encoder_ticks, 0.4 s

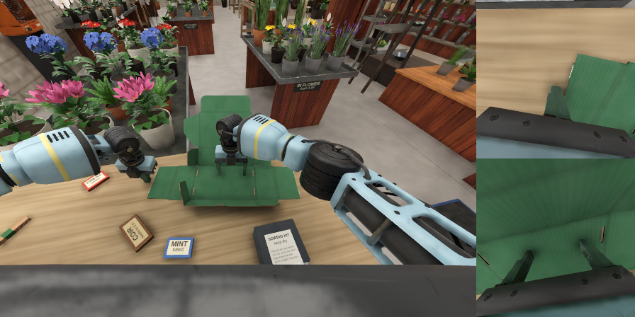R joints 95 -6 -87 43 -97 87 -131, 545 26 16, -18 0 -98, 0 -100 0, 90. L joints 100 54 -98 92 -103 75 -138, 510 358 19, 1 9 -100, 1 -100 -9, 0. Torso joints 441. Base. Head 0 50. Camera 171 0 548, 64 0 -76, 0 -100 0
3132,1978,1054,2537,940,3039,557,90,3184,2663,936,3098,876,2903,473,0,441,0,0,2048,2049,2616

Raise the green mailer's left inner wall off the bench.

3126,1974,1053,2525,941,3036,548,90,3176,2654,933,3090,868,2897,478,0,440,0,0,2048,2049,2616
